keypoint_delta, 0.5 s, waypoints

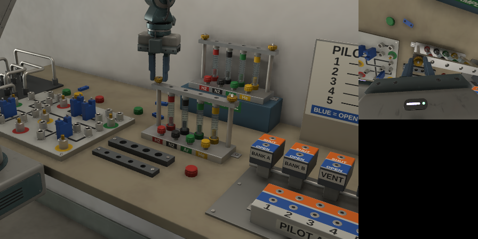R -49 345 1087, 0 100 -1, 97 0 -25, 26. Base. Camera 1369, 1 40 92, 100 -3 0

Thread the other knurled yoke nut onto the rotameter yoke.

R501501498540500510457500493
